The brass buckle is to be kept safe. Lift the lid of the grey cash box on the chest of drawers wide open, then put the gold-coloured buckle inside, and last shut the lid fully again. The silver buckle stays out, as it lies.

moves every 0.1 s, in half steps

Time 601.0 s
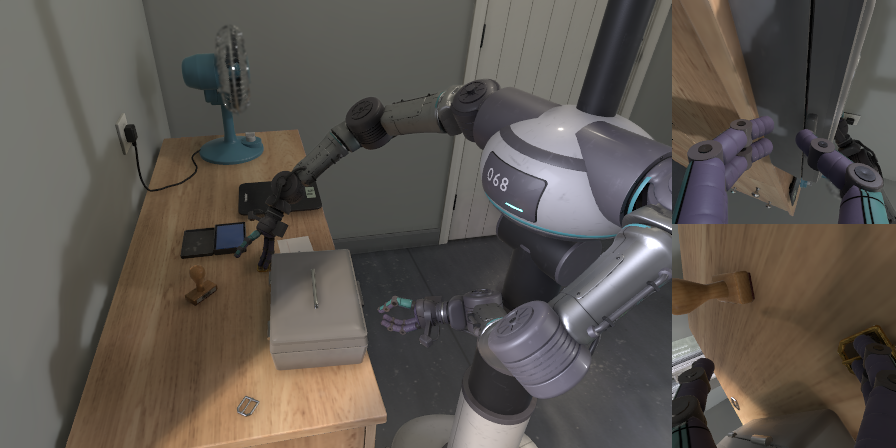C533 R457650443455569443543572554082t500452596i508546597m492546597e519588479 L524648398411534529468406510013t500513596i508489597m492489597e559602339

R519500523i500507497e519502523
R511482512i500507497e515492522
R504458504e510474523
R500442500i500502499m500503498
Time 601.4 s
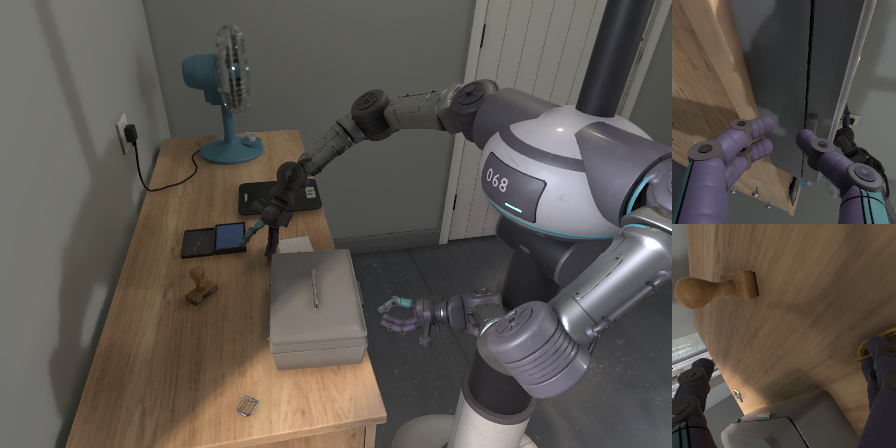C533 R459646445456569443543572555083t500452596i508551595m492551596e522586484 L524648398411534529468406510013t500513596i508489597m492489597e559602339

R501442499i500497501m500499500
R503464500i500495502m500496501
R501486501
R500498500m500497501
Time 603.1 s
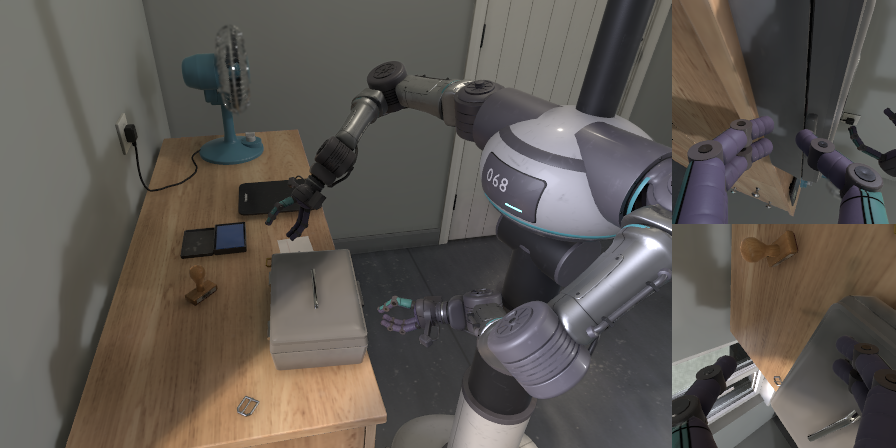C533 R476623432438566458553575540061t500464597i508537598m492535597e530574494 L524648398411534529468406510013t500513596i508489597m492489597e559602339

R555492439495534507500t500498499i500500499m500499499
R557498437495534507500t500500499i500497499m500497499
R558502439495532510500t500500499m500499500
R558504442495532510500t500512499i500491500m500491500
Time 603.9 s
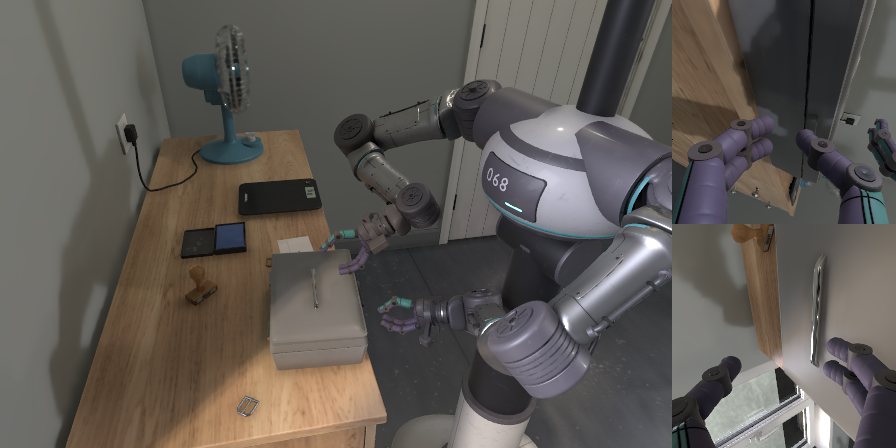C533 R501624409418555486554583510049t500469596i508530597m492528597e513594463 L524648398411534529468406510013t500513596i508489597m492489597e559602339

R547514484498508504500t500504500i500496500m500495500e573614488
R528514504503506503500t500513498i500489499m500488499e569582510
R524516505503502503500t500500499i500500501m500501500e539540505
R526516498500500503500t500498500i500503500m500504500e528528498
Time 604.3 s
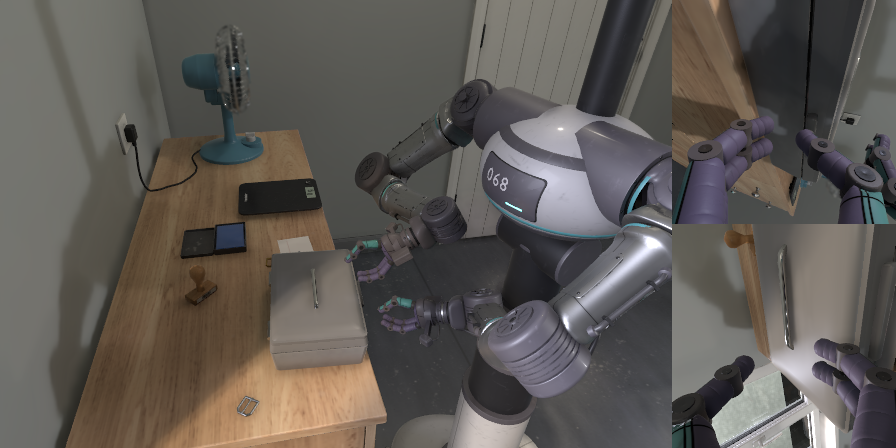C533 R511628406415552491552585505033t500477595i508522597m492521596e525611461 L524648398411534529468406510013t500513596i508489597m492489597e559602339

R527516497i500505500e530528497
R527516500e531526499
R520538501500500503500e535522509
R510564502e532516514
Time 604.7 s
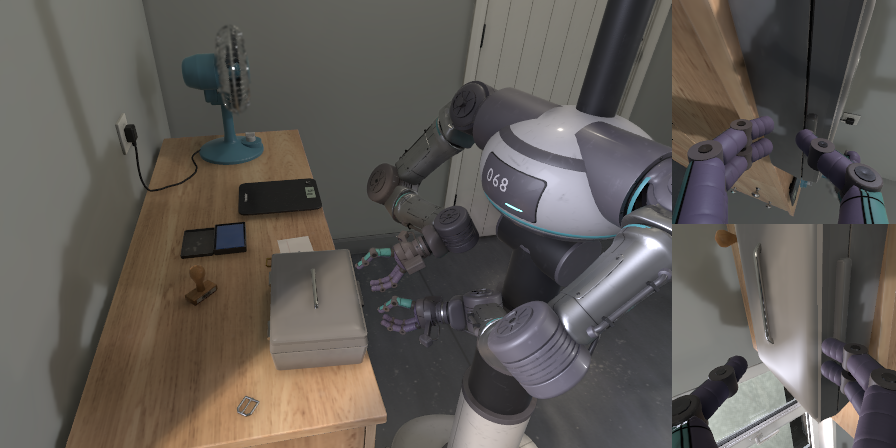C533 R516633406414551491551586505043t500473596i508527597m492527597e532617461 L524648398411534529468406510013t500513596i508489597m492489597e559602339

R503562503500500503500 L500500500
R497540503
R499520501
hold
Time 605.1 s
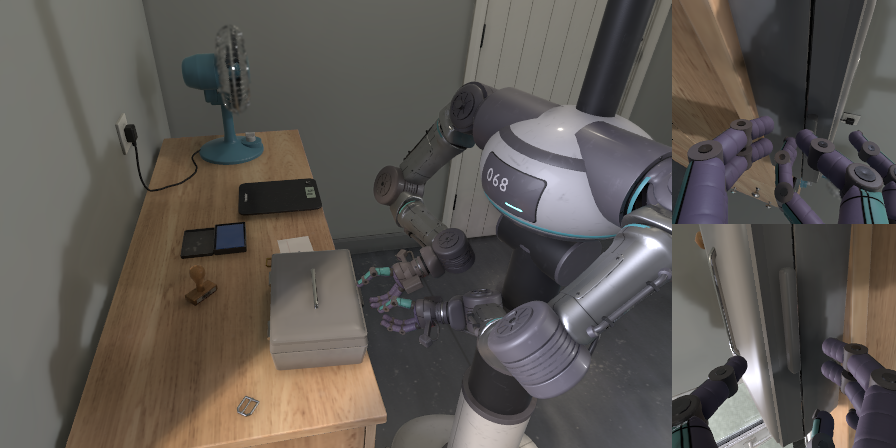C533 R516642407414550491550587505044t500472596i508527597m492527596e535618463 L524648398411534529468406510013t500513596i508489597m492489597e559602339

R500500500
hold
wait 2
R485500498 L496500501
R469502496 L490500501
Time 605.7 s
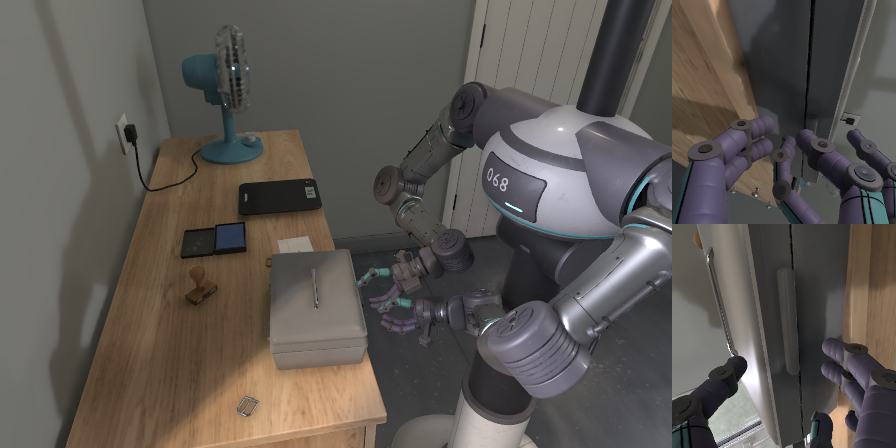C533 R516643407414550491550587505044t500472596i508527597m492527596e534618463 L523648398411534529468406510013t500513596i508489597m492489597e559602339

R471500494 L487500501
R480498496t500502500i500498500m500498500 L489500500
Rt500505500i500495500m500495500 L490500501
Rt500509500i500499500m500499500 L489502502
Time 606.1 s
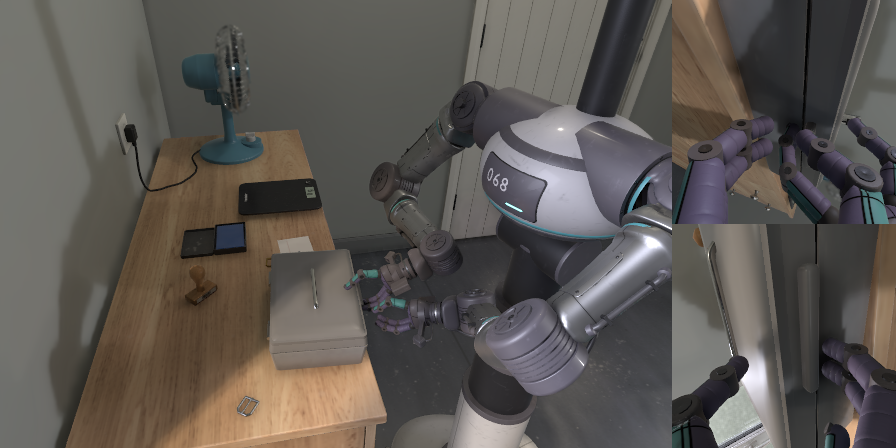C533 R511643406414550491550587505041t500474596i508527597m492527596e532617463 L521648398411534529468406510013t500513596i508489597m492489597e559602340

R500500500t500511500 L487502501
R503500500t500505500i500499500m500499500 L489500500
Rt500504499i500493500m500493500 L490500501
L489502502
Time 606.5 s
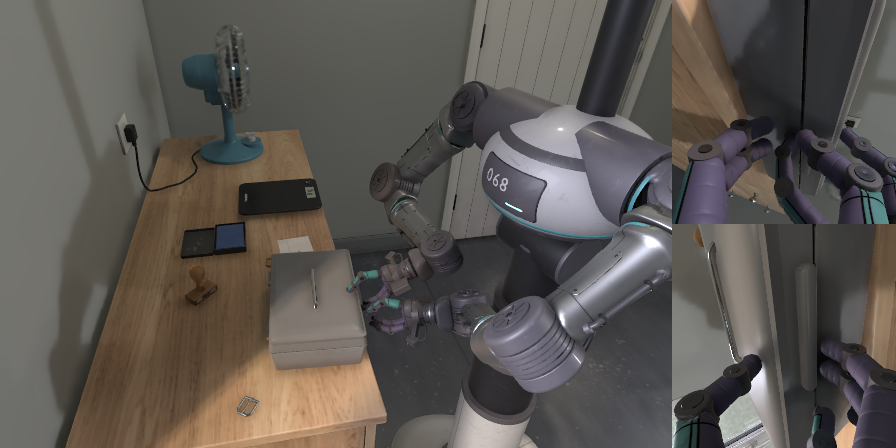C533 R511643406414550491550587505033t500481596i508526597m492525597e532617463 L518648399411534529468406510013t500513596i508489597m492489597e558601341

Rt500506498i500492499m500492499 L489502502
Rt500506498 L490502501
R500500500t500507498i500494499 L489502500
L487504498
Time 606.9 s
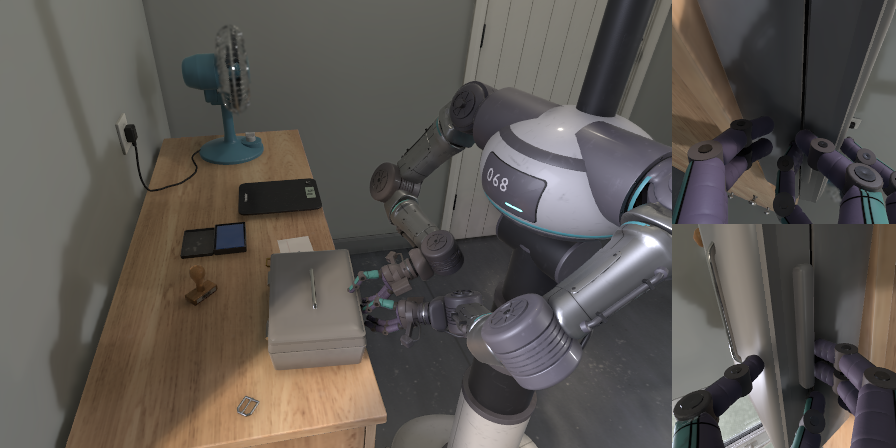C533 R511643406414550491550587505027t500483595i508521596m492521596e532617463 L516649399411534529468406510012t500512596i508489597m492489597e558601341

Rm500495500 L490508498
Rt500508498i500495500m500494500 L493514498
Rt500510497i500494499m500494499 L494520500
Rt500511497i500493499m500492499 L496520498
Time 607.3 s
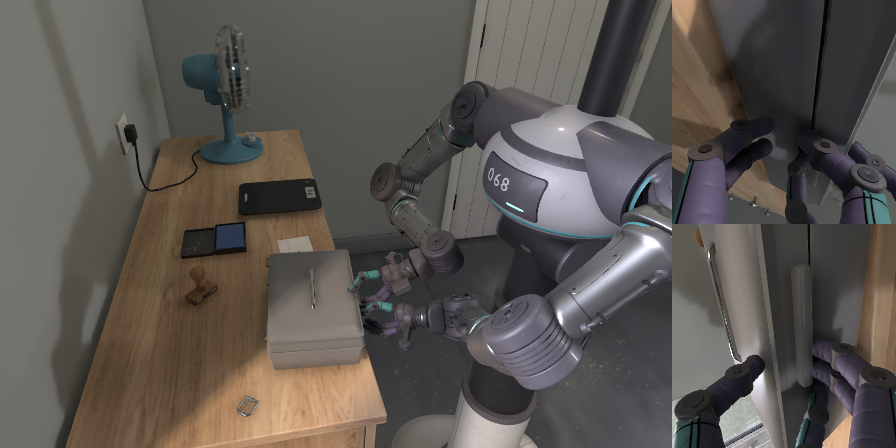C533 R511643406414550491549587505026t500483595i508520597m492520597e532617463 L515650399410533529468406510014t500514596i508489597m492489597e558603342

Rt500512496i500492498m500491498 L497514500
Rt500513496i500491498 Lt500493499
Rt500515495i500490497m500490497 Lt500490498
Lt500488497
Rt500517493i500488496m500488496 Lt500486497
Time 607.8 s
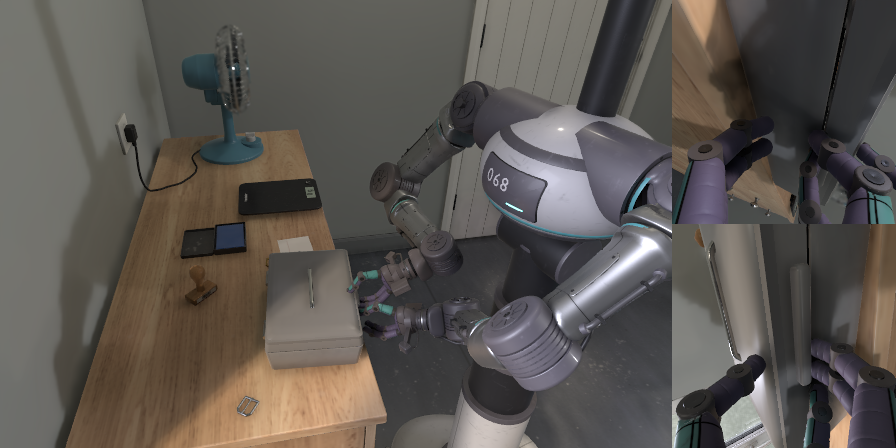C533 R511643406413549491549587505025t500484596i508520597m492519597e532617463 L515652399410533529469406510020t500520597i508489597m492489597e559603343

R503498500 Lt500485496
R503496500t500519492i500487496m500486496 Lt500484496
R501494499 Lt500482495
R501492499t500520491i500485495m500484495 Lt500481494
R501490499i500483494m500482493 Lt500480494
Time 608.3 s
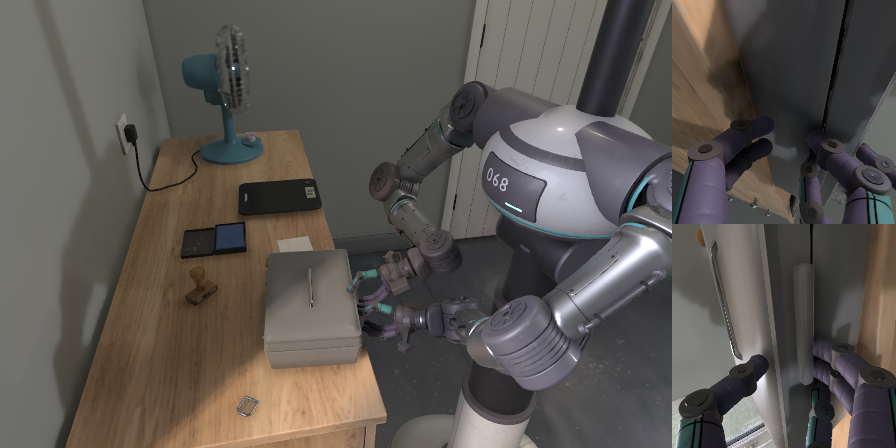C533 R510642406414550491549587505024t500486595i508521597m492521598e532616463 L515652399410533529469406510020t500520597i508489597m492489597e558603343

R501488499t500519490i500480493m500480492 Lt500479493
R501486499 L500506500t500478492
R501488499t500519490i500478492m500478491 Lt500477491
R501490499500498497500t500521489i500478492m500478491 Lt500476491
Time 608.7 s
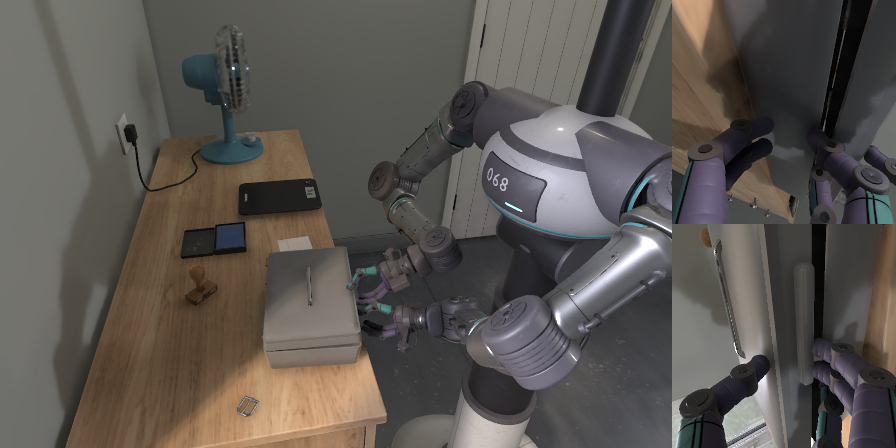C533 R510640406414550491549587505023t500486595i508520597m492520597e532616463 L515652399410533529469406510019t500519597i508489597m492489597e558603343

R501492499502498496500 Lt500475490
Rt500523487i500478491m500477491 Lt500474489
R504496499
R504496499499500499500t500524486i500476490m500476490
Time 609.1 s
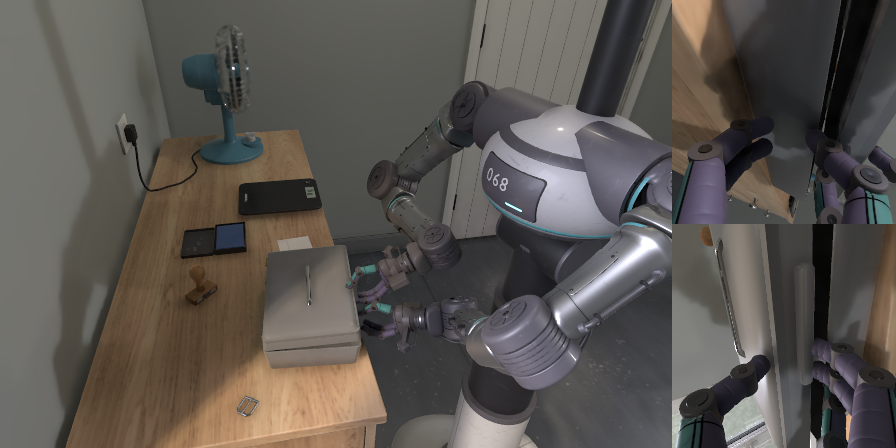C533 R510640406414551491550586506022t500486595i508520597m492520597e531616463 L515651399410533529469406510018t500518597i508489597m492489597e558603343

Rt500525485m500475489 Lt500474488
Rt500526484i500475489
Rt500526483i500474488m500474488 Lt500473487
hold
Rt500527482i500473487m500473487
R501498499t500525485i500475489m500475488 Lt500473486
R499494499500502497500t500521489i500478491m500478491
R496488498500506500500t500514494i500486495m500485495
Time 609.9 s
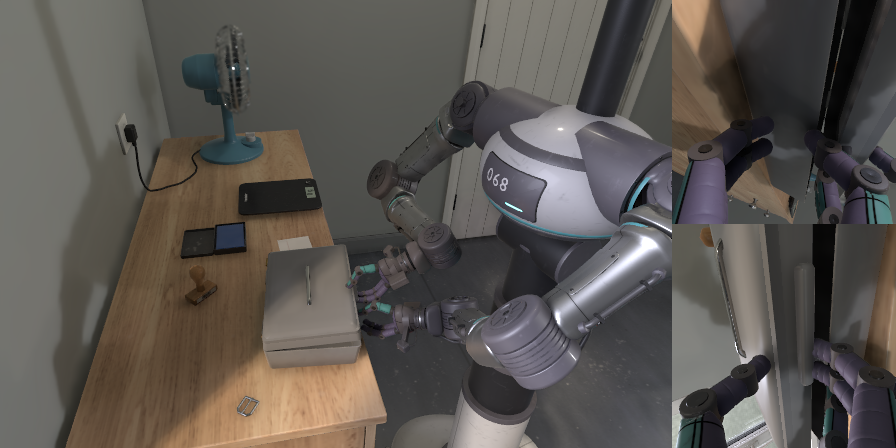C533 R510639406415551491551586505022t500487595i508520597m492520597e531616463 L515651399410533529469405510018t500518597i508489597m492489597e558603343

R493484498t500503499i500496499m500496499
R489480497500500503500t500499500i500500501m500500501 Lt500473485
R482480498498500504500i500500501m500500501
R476480498498500504500t500499500i500499500m500499500
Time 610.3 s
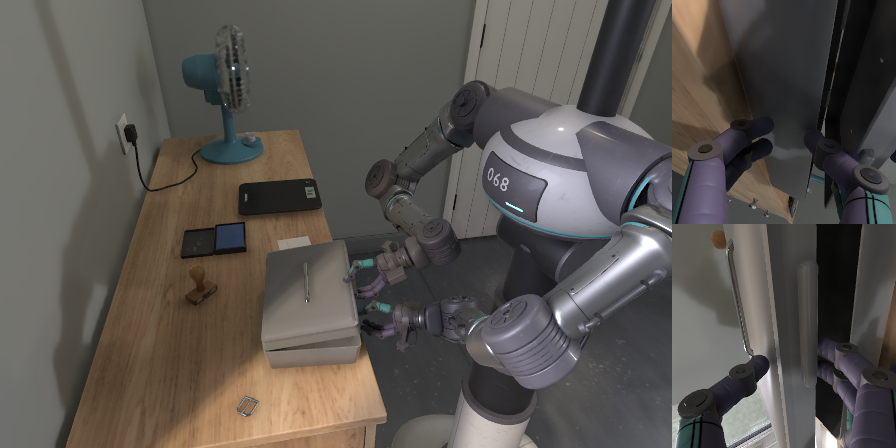C533 R508635405413550493549587504027t500486595i508523598m492523598e530615462 L515651399410533529469405510017t500517597i508489597m492489597e558603343

R476482498500500503500t500499500i500499499m500499499
R479476498500500503500t500497500m500499499 L506506497499500496500
R482464498500500506500t500498500 L509492498498500491500
R480450499500500508500t500500501i500497499m500497499 L509480492495498486500
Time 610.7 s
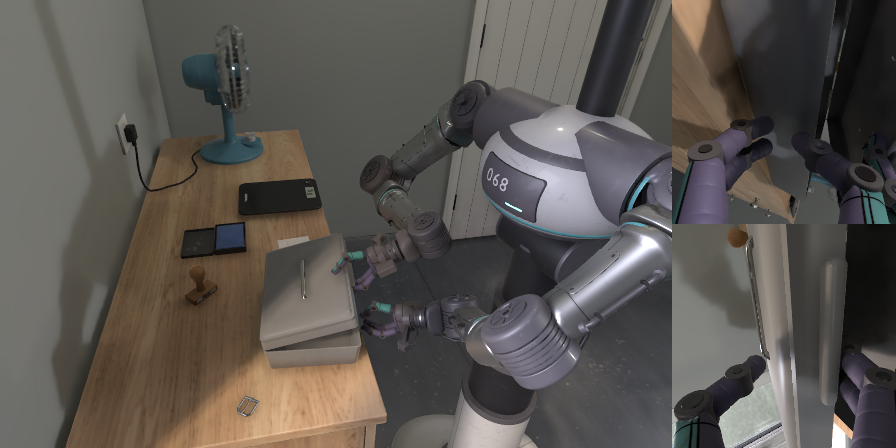C533 R504631405412548493548588504029t500484595i508524597m492524597e527613462 L515651399411534529468406510010t500510594i508489597m492489597e558602342

R469434499498500510500t500506499i500493499m500493499 L498474480494498481500t500503502
R456428497500500511500t500511497i500490498m500490498e475476496 L490480471493498477500t500516510
R445432496501500510500t500514494i500487497m500487497e475474496 L484496477494500478500t500518510
R439442496500500508500t500506498i500493499m500493499 L484510488496500487500t500512506
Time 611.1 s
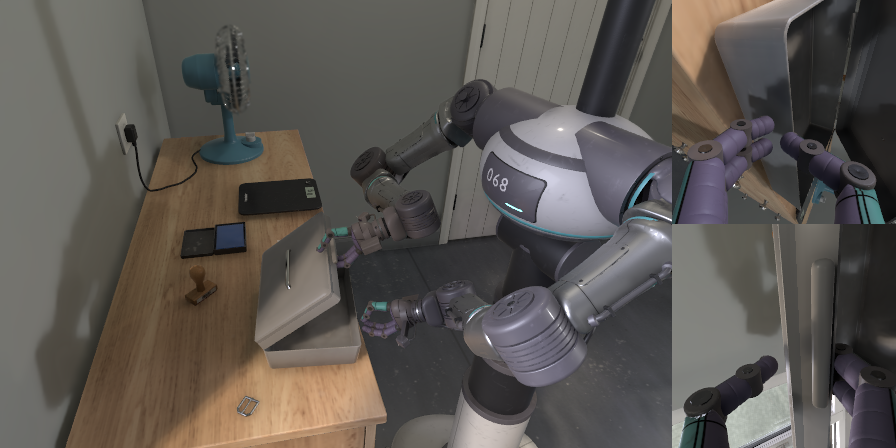C533 R494616404409540492540591504012t500493593i508517595m492516595e521608461 L514647394417549526453413515006t500506593i508489597m492489597e555594337

R436452496t500505498i500494499m500494499 L490516495
R438462494i500495499m500495499 L497514500
R446476495499500501500t500508498i500491498m500491498 L500510500t500499500
R456486497500500503500t500507498i500491498m500491498
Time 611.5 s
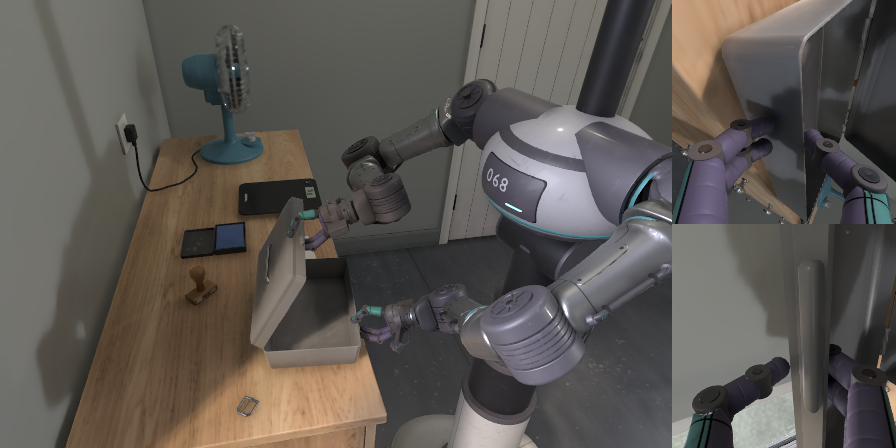C533 R482608403408538492538592503003t500497591i508512595m492512595e517602461 L512650393418551525451414515016t500516597i508489597m492489597e555595338

R458488498i500492498m500492498 Lt500495499
R451490496500500503500t500507497i500492497m500492497
R444494495500500506500i500491497m500491497 Lt500493498
R438498494498500507500t500508496
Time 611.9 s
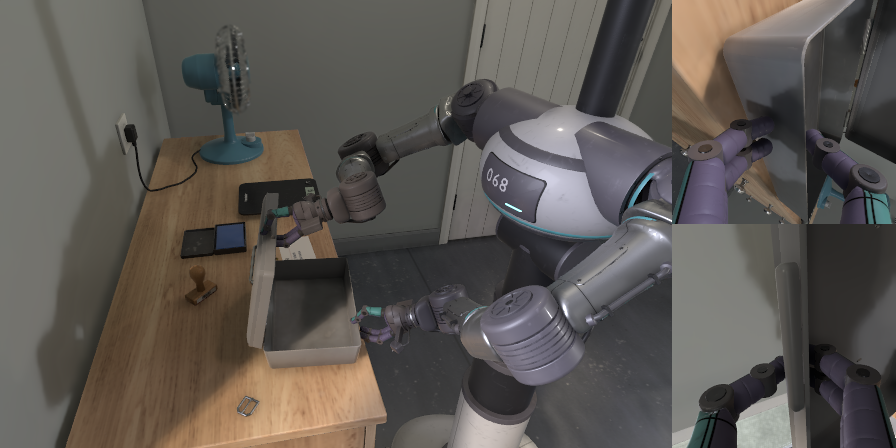C533 R472606403407536492536593503000t500499592i508510595m492509595e515599461 L512650393418551525451414515017t500517597i508489597m492489597e555595338

R435506494498500507500 Lt500492498
R438510494500500506500t500510494 Lt500491497
R452510495501500504500t500511493
R470508497501500504500i500493498 Lt500490497
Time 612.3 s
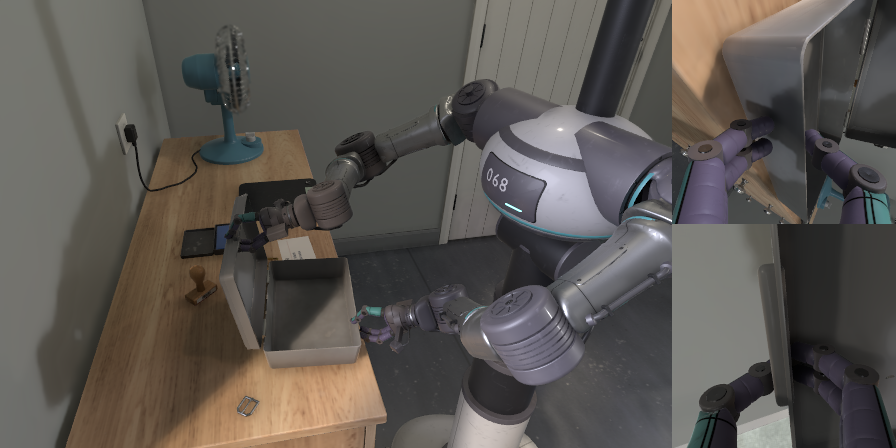C533 R457608401406532492532595503001t500497594i508509595m492509595e513598458 L512650393418551525451414515016t500516597i508489597m492489597e555595338

R487504498m500493498
R497500500 Lt500490496
Lt500489496
Rt500514491
Rt500513492i500494499m500494499 Lt500488496
Rt500504499i500502503m500502503
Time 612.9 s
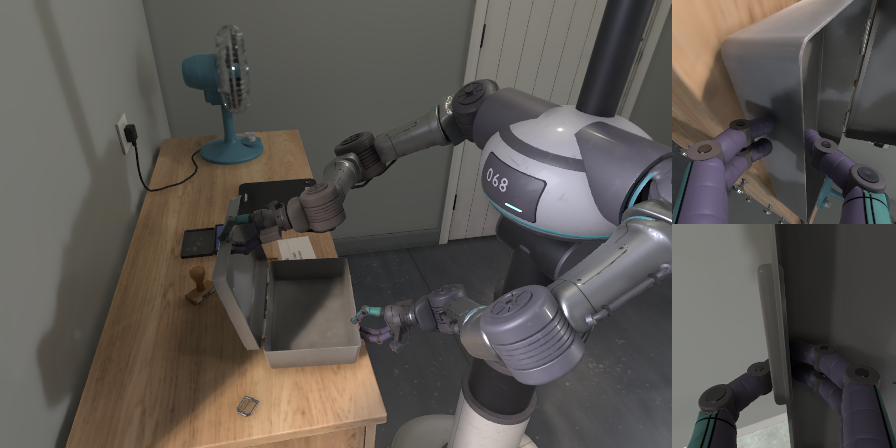C533 R456608401405532492532595503002t500496595i508509595m492509595e513598457 L512650393418551525451414515015t500515597i508488597m492489597e555595338

Rt500483506i500514505m500516505
Rt500467505i500530504m500531504 Lt500487495
Rt500462501i500533501m500533501
Rt500471497i500524498m500524498 Lt500487495
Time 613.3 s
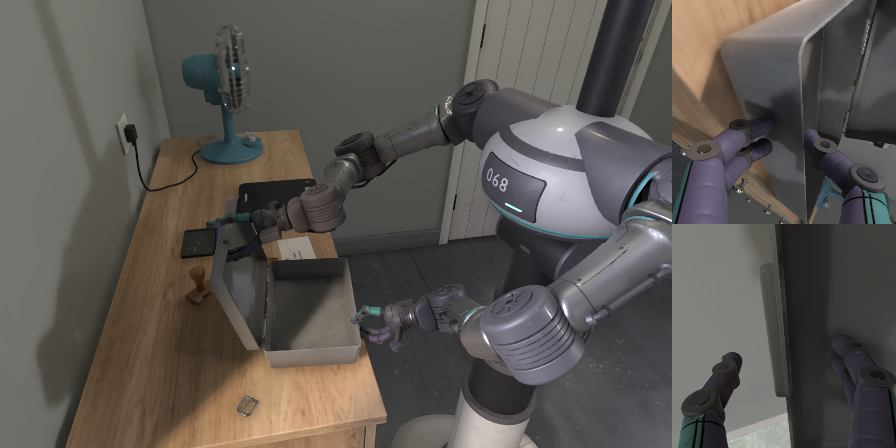C533 R455608401405531492531595503055t500468601i508534601m492535601e513598457 L512650393418551525451414515015t500515597i508488597m492489597e555595338

Rt500482495i500515496m500515496 Lt500486495
Rt500490496i500508497m500507497
Lt500486494
R506496500499500499500t500498499i500502499 Lt500486494
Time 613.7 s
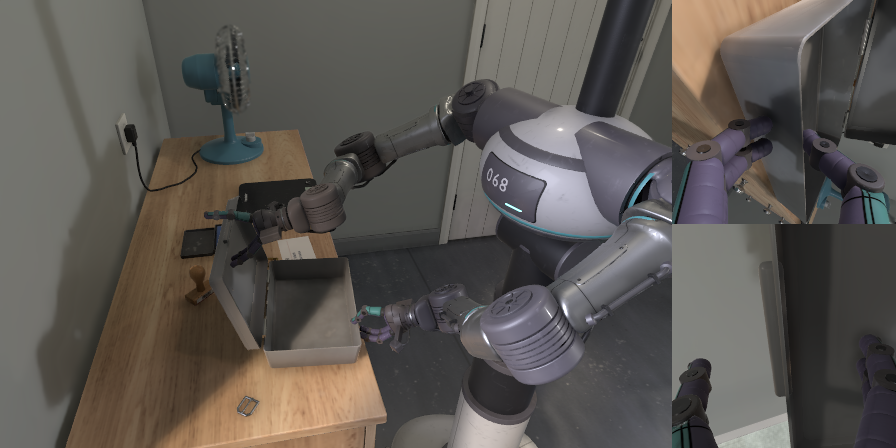C533 R456608401405531492531595503083t500450596i508549597m492549597e513598457 L512650393418551525451414515015t500514597i508488597m492489597e555595338

R523492501500500494500t500501500i500500499m500500499e504504504 Lt500485494i500501501
R538486509501500486500t500503500i500498500m500498500
R540484531502500476500t500504501i500497501m500497501
R532488555503500470500t500501500i500499500m500499500 Lt500485493i500501500
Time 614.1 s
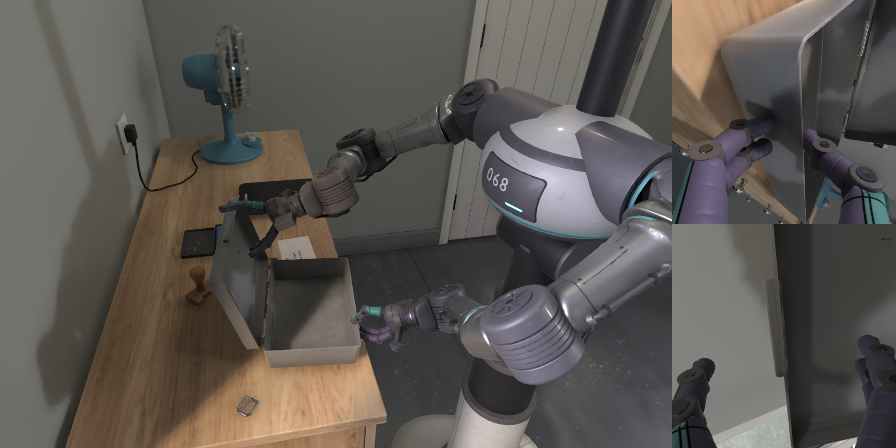C533 R463606406410543492543590504082t500453596i508547597m492547597e514597461 L512650393418551525451414515015t500514597i508488597m492489597e555595338

R517492574504500466500t500503500i500496500m500497500e506456568 Lt500484493
R506496587504500463500t500503501i500498501m500498501e511442577
R503496589503500462500t500499500i500500499m500501500e518436576
R503498589503500462500t500502500i500498500m500498500e524440568
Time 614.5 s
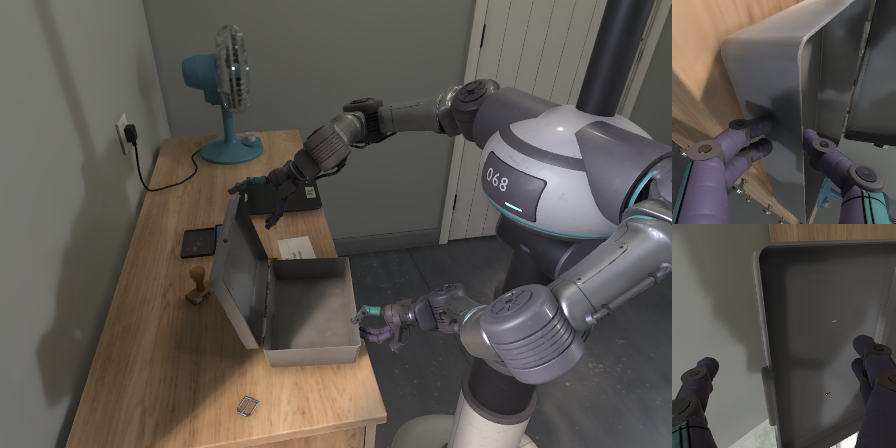C533 R464605424425566494566575506080t500454597i508545597m492546597e516586476 L512650393418551525451414515015t500514597i508488597m492489597e555595338

R502500591503500462500t500503499i500496499m500497499e531452561 Lt500483492
R503506589503500462500t500506497i500495498m500495498e533460551
R502520585503500462500t500504498i500495497m500496498e528472537
R501536578503500462500t500505496i500495495m500495496 Li500502500
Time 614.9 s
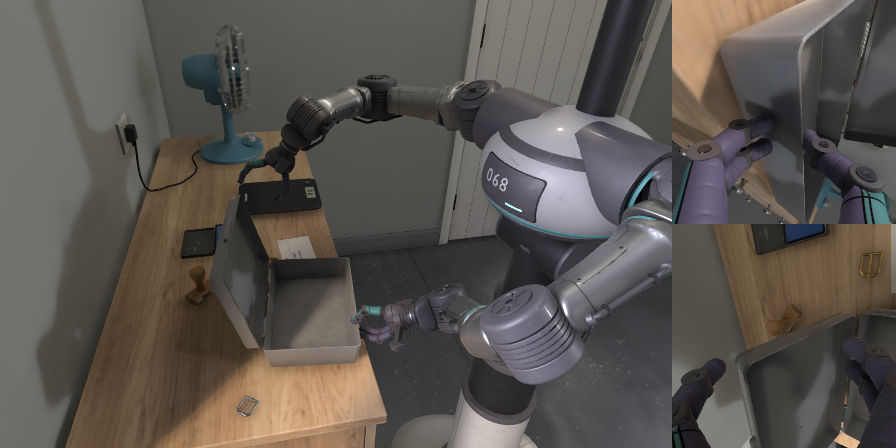C533 R465607441443582495582557507068t500460595i508539595m492540596e523577487 L512650393418551525451414515014t500514596i508488597m492489597e555595338

R500556562503500462500t500504495i500496495m500495495
R499570544503500462500t500505494i500496495m500496495 Lt500483491
R499582523503500462500t500504495i500496495m500496495 Lt500482491
R498588510503500462500t500503496i500496495m500496495
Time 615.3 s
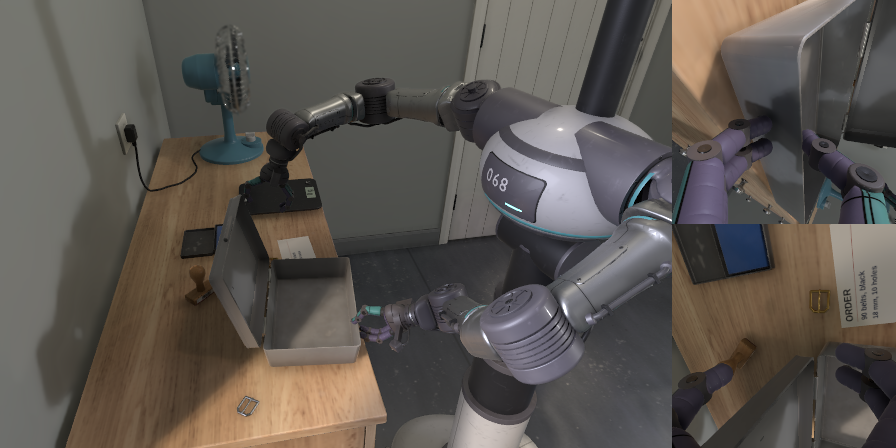C533 R465625452472596497596528508055t500466588i508532589m492533590e522579486 L512650393418551525451414515014t500514596i508488597m492489597e555595338

R498588504504500463500t500503497i500496496m500495496
R500586500504500463500t500503497i500496497m500496496
R499580499504500469500t500503497i500496498m500496497 Lt500482491
R499568499501500477500t500503498m500497498e481538450 Li500503499
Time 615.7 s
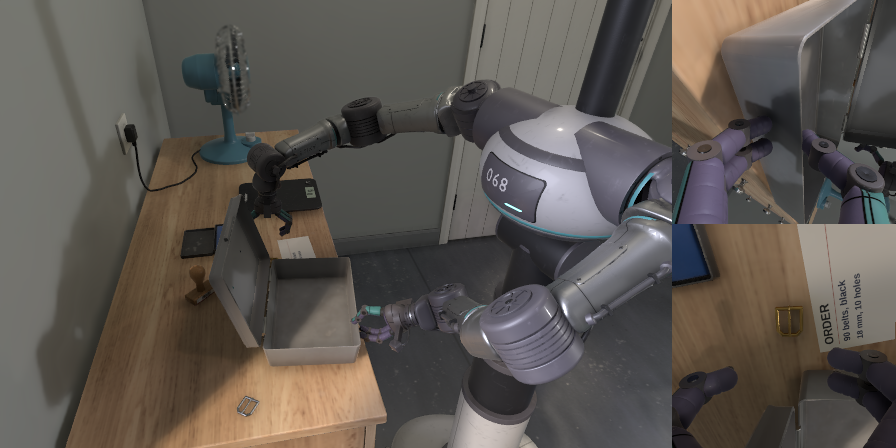C533 R465641452495600500599505509047t500470585i508527585m492528585e516586476 L512650393418551525451414515014t500514596i508487597m492489597e555595338

R500548500500500489500t500504500
R501528501t500503500m500499500
R500512500 Lt500482490
hold
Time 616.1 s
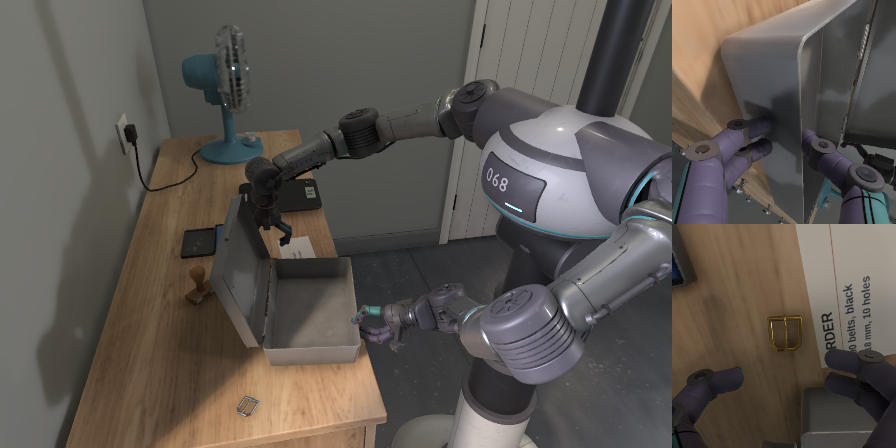C533 R465648452500600500600500509042t500473584i508526585m492526585e515590471 L512650393418551525451414515014t500513596i508487597m492489597e555595338

Lt500482491i500504500
Lt500482491
hold
Lt500481491
hold
Li500505499
hold
Lt500481490
hold
Li500506499
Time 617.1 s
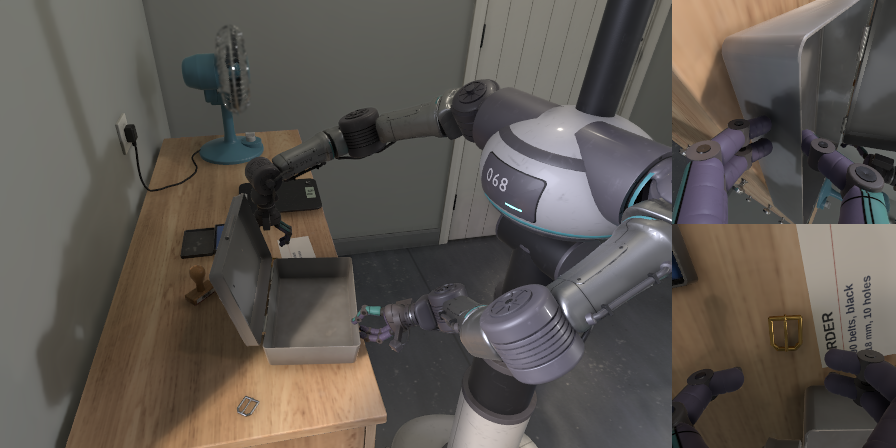C533 R465648452500600500600500509042t500473584i508526585m492526585e515590471 L512650393418551525451414515014t500513596i508487597m492489597e555595338

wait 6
Li500507499
hold
hold
hold
hold
Li500507498
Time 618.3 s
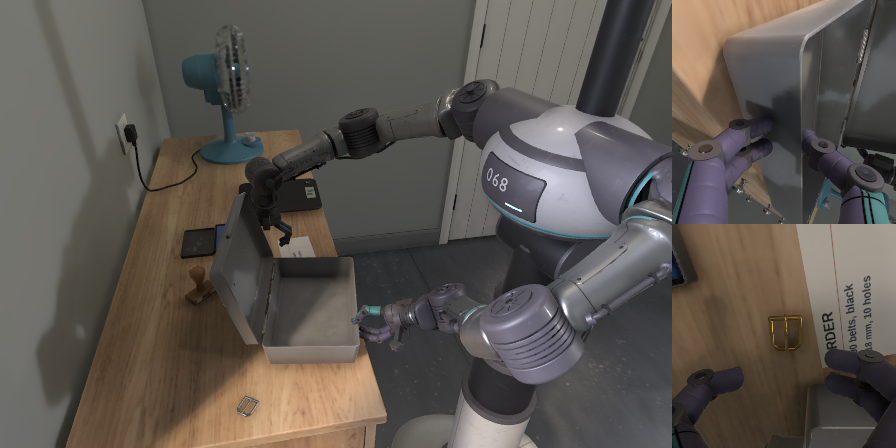C533 R465648452500600500600500509042t500473584i508526585m492526585e515590471 L512650393418551525451414515014t500513596i508488597m492489597e555595338

Lt500480490
hold
hold
hold
hold
hold
hold
Li500508497
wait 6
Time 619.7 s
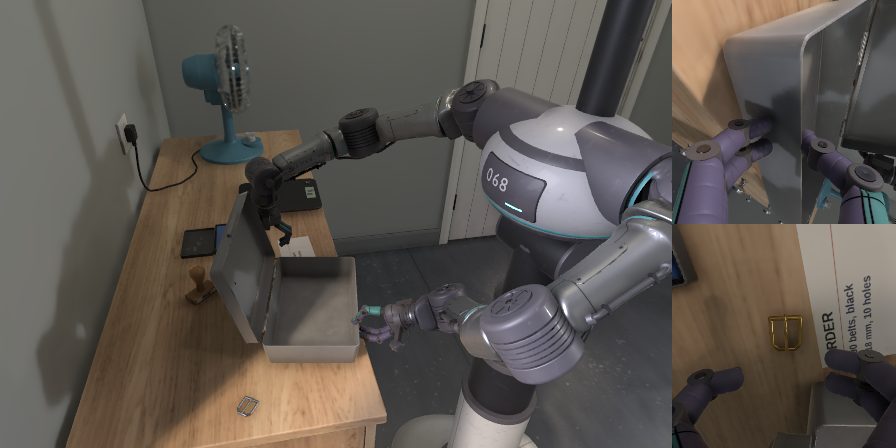C533 R465648452500600500600500509042t500473584i508526585m492526585e515590471 L512650393418551525451414515013t500513596i508487597m492489597e555595338

Li500509497
hold
Lt500481491i500509498
hold
hold
Li500510497
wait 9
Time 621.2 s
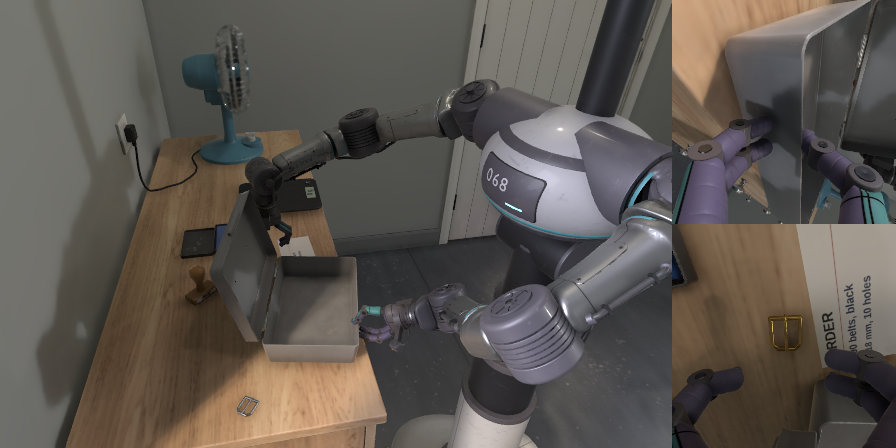C533 R465648452500600500600500509042t500473584i508526585m492526585e515590471 L512650393418551525451414515013t500513596i508488597m492489597e555595338

Li500510496
hold
hold
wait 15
Li500510497
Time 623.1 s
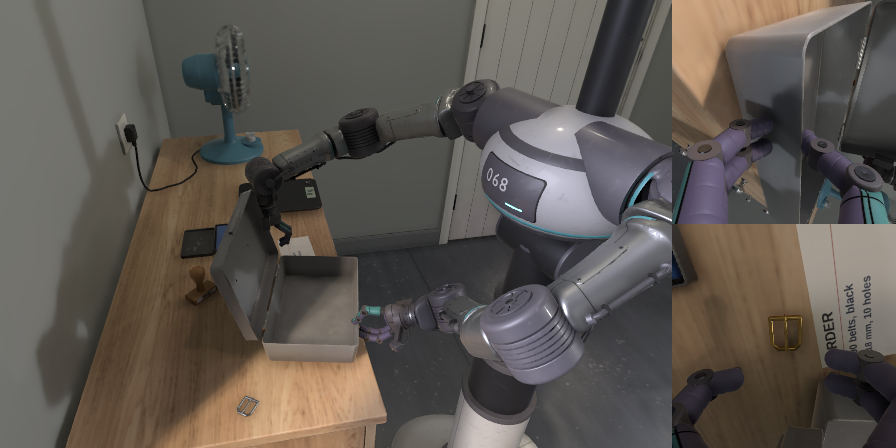C533 R465648452500600500600500509042t500473584i508526585m492526585e515590471 L512650393418551525451414515013t500513596i508488597m492489597e555595338

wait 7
Lt500482490
hold
hold
hold
hold
hold
hold
Lt500482491
hold
hold
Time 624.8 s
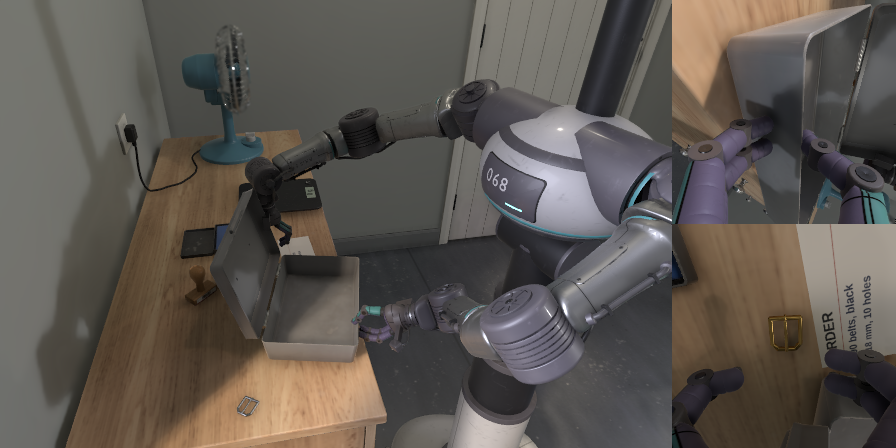C533 R465648452500600500600500509042t500473584i508526585m492526585e515590471 L512650393418551525451414515013t500513596i508488597m492489597e555595338

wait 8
Lt500482492
hold
hold
hold
hold
R500502500
R500512500494500497500 L503504500499492499500
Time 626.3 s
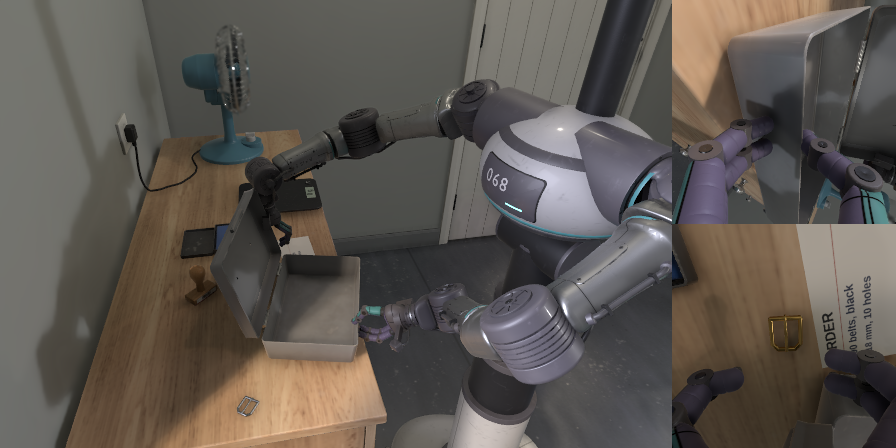C533 R465648452500600500600500509042t500473584i508526585m492526585e515590471 L512650393418551525451414515013t500513596i508488597m492489597e555595338

R501526499487500495500 L504504502499484499500
R501540499485500495500 L504504502500478500500
R500546500485500495500 L506504503500474500500i500507497
R500538500 L506504503500474500500
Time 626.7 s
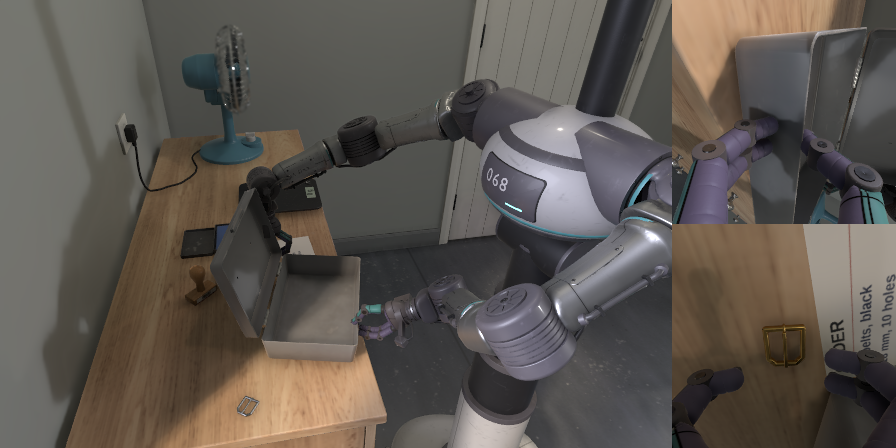C533 R465656452503599490600497509042t500473584i508526585m492526585e514594467 L512650394415552512449414508011t500513596i508492596m492489597e555598342

R500528500496500498500 L504504502500476500500
R500522500 L506504500500480500500i500503499
R501518499 L506504500500484500500i500502499
Li500501500
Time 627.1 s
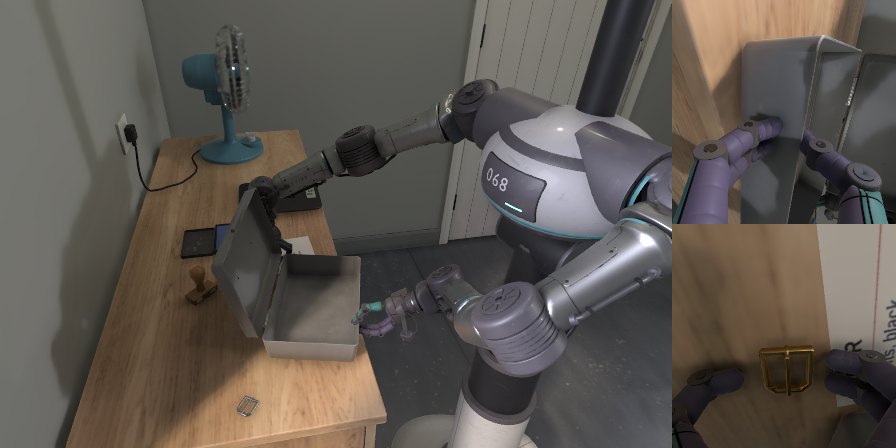C533 R465661452504599488600497509042t500473583i508526584m492526585e514596462 L512650394414552501448414501009t500512596i508493595m492489597e555600346

R503506500t500501501i500498501m500498500 Lt500484492i500499501
Rt500504501i500495501m500495500 Li500498501
Li500497501
Rt500504501m500495500 Li500496502
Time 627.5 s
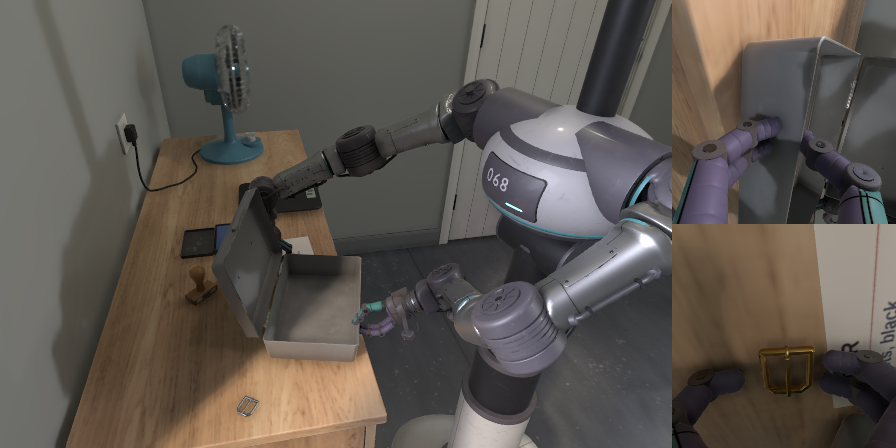C533 R465661452504599488600497509038t500474583i508524583m492523585e514596462 L512650394414552499448414500010t500511596i508492595m492489597e555601346

Ri500496501m500495500 Lt500485492
Rt500503501i500496501m500495500 Li500497501
Rt500503501i500496501m500495500 Lt500486493
Rt500504501i500496501m500495500
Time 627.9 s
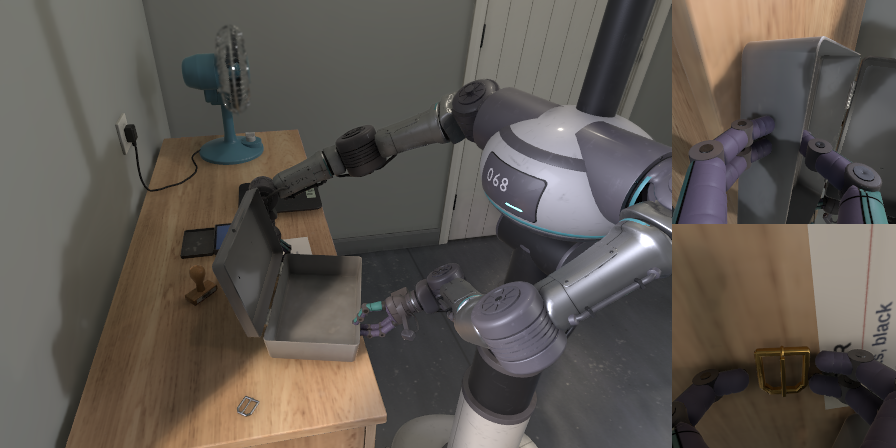C533 R465661451504599488600497509032t500476583i508521583m492518585e514596462 L512650394414552499448414500011t500511596i508489597m492488596e555601346

Rt500504501i500496501m500495500
Rt500504501i500496501m500495500 Lt500487494
Rt500504501i500496501m500495500
Rt500499501i500496502m500501500 Lt500488494m500500501
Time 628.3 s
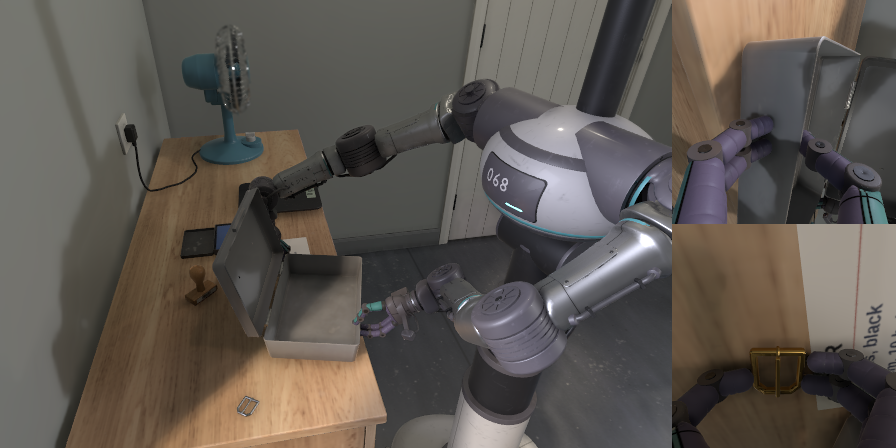C533 R465661451504599488600497509025t500479583i508516583m492513585e514596462 L512650394414552499448414500011t500511596i508488597m492488596e555601346

Ri500496502m500501500
Rt500501501i500501501m500498499 Lt500488495
Rt500505500i500499500m500495498 Lt500488495
Rt500508499i500497500m500493498
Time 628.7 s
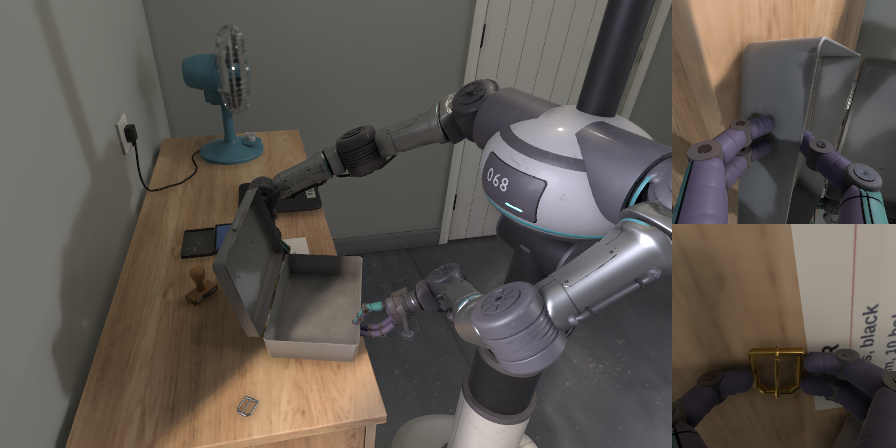C533 R465661451504599488600497509024t500479583i508515583m492513585e514596462 L512650394414552499448414500012t500511596i508488597m492488597e555601346

Rt500509498i500495499m500493497 Lt500489495
hold
R503504500m500492497
R503498500
R503490500t500509498
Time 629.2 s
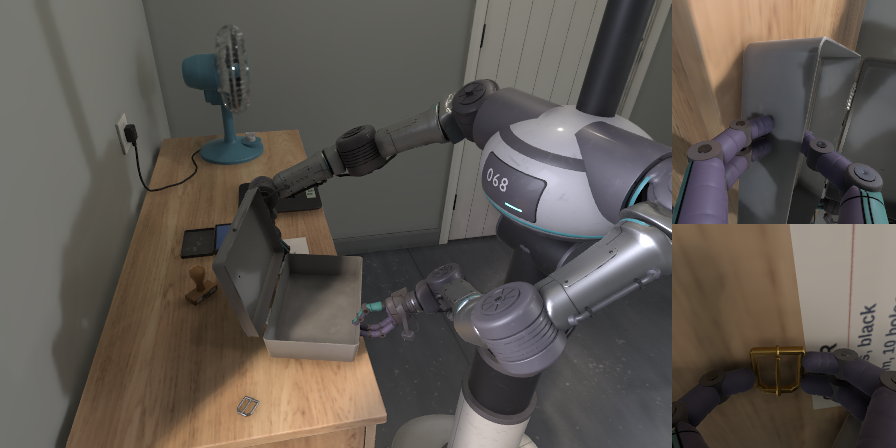C533 R465661452504599488600497509023t500480584i508515584m492513585e514596462 L512650394414552499448414500012t500512596i508488597m492488597e555601346

R503484500 Lt500489496
R501478499
R500470500t500509497i500495499m500490496
R500460500t500506497i500499500m500491496 Lt500490496
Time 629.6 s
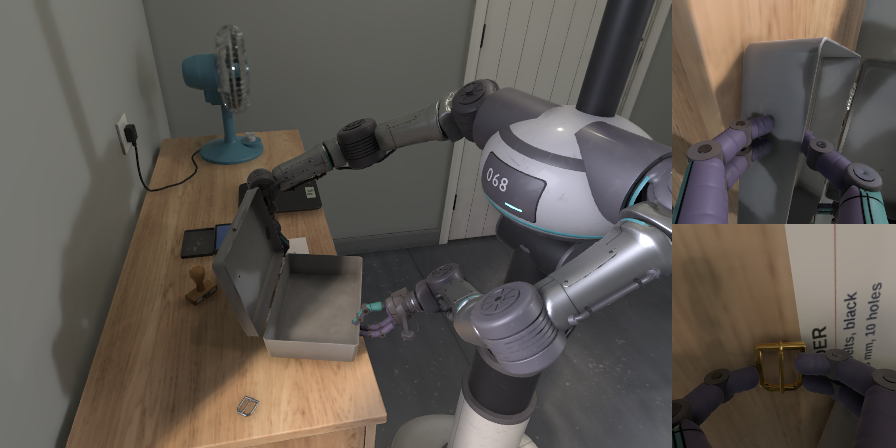C533 R465656452504599488600497509020t500482584i508510583m492515587e514594466 L512650394414552499448414500012t500512596i508488597m492488597e555601346

R500450500t500504498i500501501m500492496
R500446500i500502501
R501464499
Lm500500499
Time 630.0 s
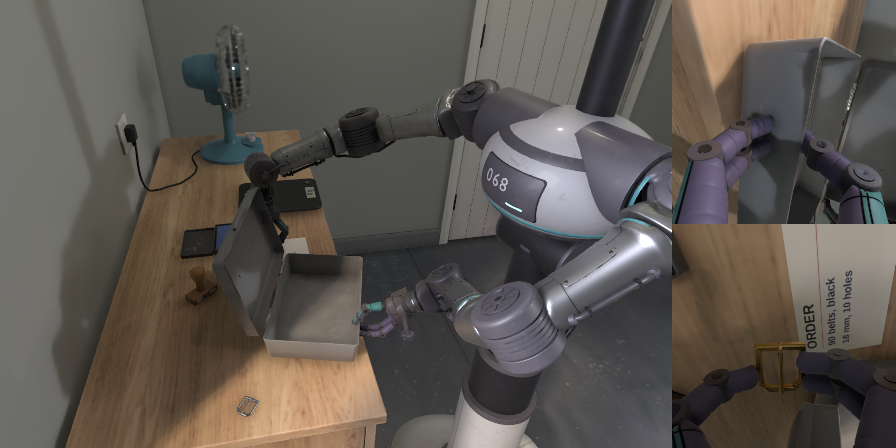C533 R465647451504599488600497509021t500481584i508512583m492514586e515590471 L512650394414552499448414500012t500512596i508488597m492488597e555601346

hold
hold
Lt500491496
R507496499
R518492499
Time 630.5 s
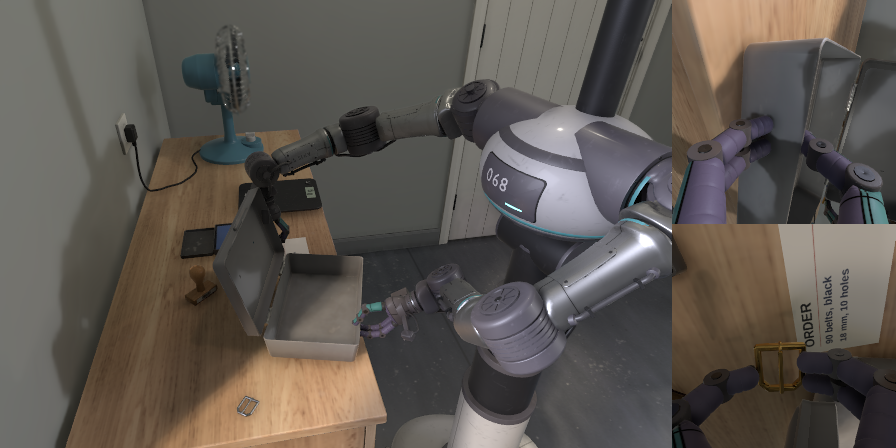C533 R466646451504599488600497509021t500481584i508512583m492514586e515589472 L512650394414552499448414500012t500511596i508488597m492488596e555601346

R534486499
R554480497 Lm500500501
R570474490 Lt500492497
R584468482500502500500 Lm500501501
